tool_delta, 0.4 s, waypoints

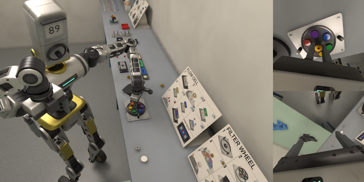R -265 521 402, 0 100 0, 55 0 84, 110. L 28 935 867, 0 100 0, -34 0 -94, 24. Base. Camera 1833, 2 68 73, 100 -3 0

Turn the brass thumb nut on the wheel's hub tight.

R500500500 L500500500500500584477 B500500500
